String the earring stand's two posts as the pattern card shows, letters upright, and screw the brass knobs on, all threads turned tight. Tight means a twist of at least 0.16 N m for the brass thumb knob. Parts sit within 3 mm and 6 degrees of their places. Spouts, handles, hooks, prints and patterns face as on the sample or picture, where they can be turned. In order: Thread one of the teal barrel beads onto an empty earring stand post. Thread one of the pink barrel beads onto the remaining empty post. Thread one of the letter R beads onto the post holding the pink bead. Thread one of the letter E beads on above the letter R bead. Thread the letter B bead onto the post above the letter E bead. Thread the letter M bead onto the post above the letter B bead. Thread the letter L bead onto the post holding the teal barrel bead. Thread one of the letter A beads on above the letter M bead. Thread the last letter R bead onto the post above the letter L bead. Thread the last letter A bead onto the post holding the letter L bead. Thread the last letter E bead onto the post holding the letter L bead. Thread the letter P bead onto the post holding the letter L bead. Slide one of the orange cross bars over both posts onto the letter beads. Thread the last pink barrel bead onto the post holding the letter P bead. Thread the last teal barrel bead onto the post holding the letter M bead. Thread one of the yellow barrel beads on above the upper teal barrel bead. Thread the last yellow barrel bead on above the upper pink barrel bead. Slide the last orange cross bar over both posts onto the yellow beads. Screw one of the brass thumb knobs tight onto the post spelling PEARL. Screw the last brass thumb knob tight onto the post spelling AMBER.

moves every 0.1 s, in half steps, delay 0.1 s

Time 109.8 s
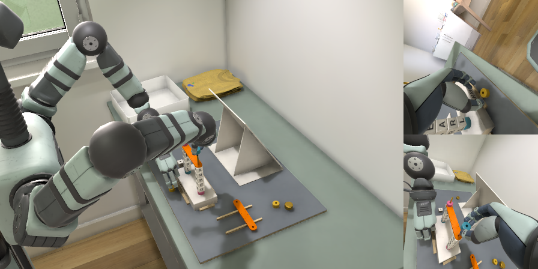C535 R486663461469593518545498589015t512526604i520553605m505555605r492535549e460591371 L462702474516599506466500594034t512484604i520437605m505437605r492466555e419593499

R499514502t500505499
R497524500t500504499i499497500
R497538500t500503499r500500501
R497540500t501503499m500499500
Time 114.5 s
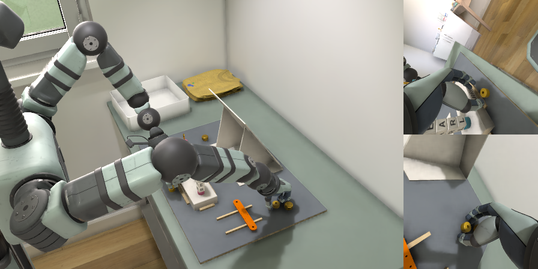C535 R541709451499600500576501564034t513516604i520563605m505562605r492534555e478619397 L463702474516599506466500594034t512484604i520437605m505437605r492466555e419593499

Rt500503500i500496500m500496500
Rt500505500i500495500m500495500
Ri500495500m500495500
Rt500504500i500495500m500494500
Rt500503500i500495500
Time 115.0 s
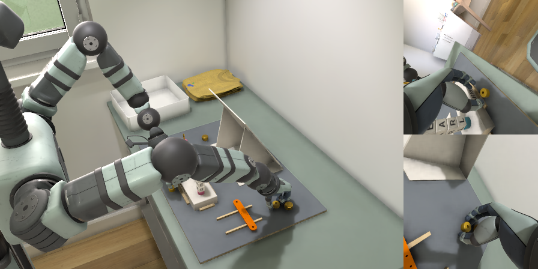C535 R540709451499600500576501564025t513520604i520558605m505558605r492534555e478619397 L463702474516599506466500594034t512484604i520437605m505437605r492466555e419593499

Rt500503500
Rt499500500i500499500
Rt501508498i499496499m500495498r500500499
Rt500501500i500499500m500499500r500500501
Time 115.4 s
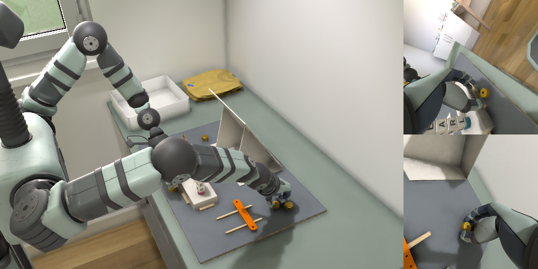C535 R540709451499600500576501564018t513523604i520554605m505554606r492534555e478619397 L463702474516599506466500594034t512484604i520437605m505437605r492466555e419593499

Rt500501500i500499500m500499500r500500501
Rt501510498i499495499m500495498r500500499
Rt502519494i499491497m500491496r500500497
R497494500t501516494i499492497
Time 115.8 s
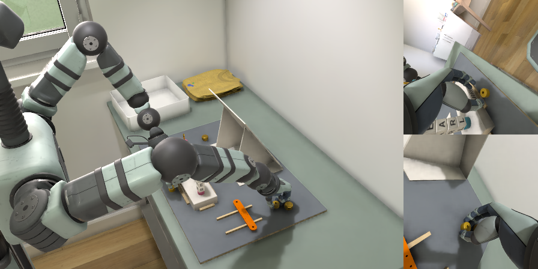C535 R540709451499600500576501564015t513524604i520552605m505553605r492534556e478619397 L463702474516599506466500594034t512484604i520437605m505437605r492466555e419593499

R497484500500498500500t500512497i499493498m500493498r500500498e499498494
R489466502500496500500t500508498i499495499m500495499r500500498e496484489
R475448504500492500500t500507498i499496499r500500498
R458432509501490498500t500505498i499497499m499496498r500500498
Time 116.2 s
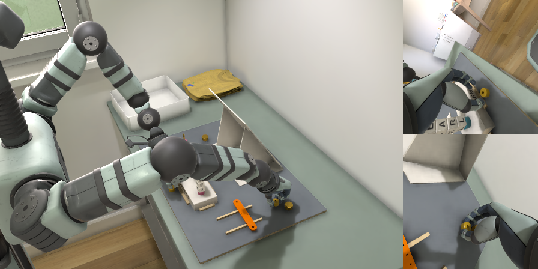C535 R540706451499600500576501566014t513525604i520552605m506552605r492534552e478617395 L463702474516599506466500594034t512484604i520437605m505437605r492466555e419593499

R442426511500488500500t500504499i500498499m499497498r500500498
R432426514500486500500t500503500i500499500m500498499r500501499
R429430514500486500500
R426432515500486500500t500505499
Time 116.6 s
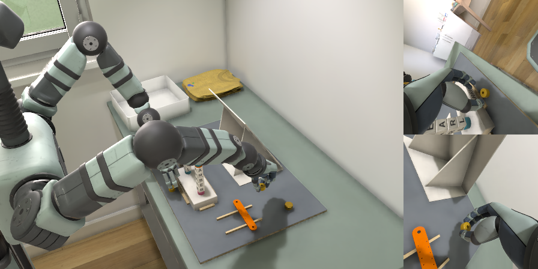C535 R528691454499600500569500572015t512524604i520552605m505552605r492534550e471604391 L462702474516599506466500594034t512484604i520437605m505437605r492466555e419593499

R424432515500484500500t500504499
R421434516500484500500t500503499r500500501
R421436516499484502500t500502500m500499500r500500502
R421440516499484502500i500499500
